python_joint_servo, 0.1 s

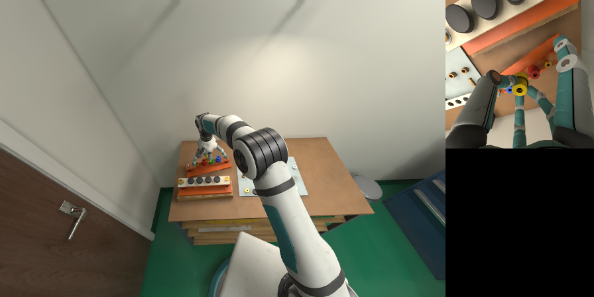R joints -49 51 71 0 58 10, 494 506 1021, 0 0 -100, 78 63 0, 23, tips 0 -19 146, 89 -29 145, 11 16 146, -12 17 147, -90 -29 145. Torso joints 796. Base. Camera 14 220 1738, 60 25 -76, 39 -92 0
arm.servo_j([-0.862, 0.894, 1.231, -0.003, 1.018, 0.180])
arm.gripper.move(0.023)
arm.move_thumb(0.000, -0.019, 0.146)
arm.move_index(0.089, -0.029, 0.145)
arm.move_middle(0.011, 0.016, 0.146)
arm.move_ring(-0.012, 0.017, 0.147)
arm.move_little(-0.090, -0.029, 0.145)
torso.move(0.796)
base.move(0.000, 0.000, 0.000)

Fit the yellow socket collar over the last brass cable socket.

arm.servo_j([-0.914, 1.000, 1.065, 0.000, 1.072, 0.230])
arm.gripper.move(0.008)
arm.move_thumb(0.000, -0.011, 0.142)
arm.move_middle(0.007, 0.012, 0.143)
arm.move_ring(-0.006, 0.009, 0.142)
arm.move_little(-0.089, -0.029, 0.145)
